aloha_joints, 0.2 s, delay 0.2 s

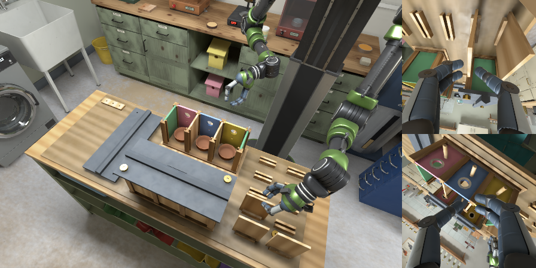R joints -42 -45 136 -80 -79 -69, 344 -238 234, 69 -17 -71, -42 70 -58, 22, tips 0 -20 145, 12 19 147, -12 19 146. L joints -2 21 84 19 -65 -161, 659 97 189, -2 -51 -86, 99 12 -9, 21, tips 0 20 146, 12 -18 146, -12 -19 146. Torso joints 792. Base. Camera 1060 54 936, -53 -33 -78, -56 82 4
[-0.036, 0.369, 1.460, 0.327, -1.126, -2.807, 0.17, 0.000, 0.020, 0.146, 0.012, -0.018, 0.146, -0.012, -0.019, 0.146, -0.736, -0.780, 2.376, -1.394, -1.376, -1.201, 0.17, 0.000, -0.020, 0.145, 0.012, 0.019, 0.147, -0.012, 0.019, 0.146, 0.792, 0.000, 0.000, 0.000]

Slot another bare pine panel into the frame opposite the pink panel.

[-0.039, 0.354, 1.374, 0.343, -1.028, -2.841, 0.09, 0.000, 0.015, 0.144, 0.012, -0.015, 0.146, -0.012, -0.016, 0.146, -0.736, -0.780, 2.376, -1.393, -1.376, -1.202, 0.17, 0.000, -0.020, 0.145, 0.012, 0.018, 0.146, -0.012, 0.019, 0.146, 0.792, 0.000, 0.000, 0.000]
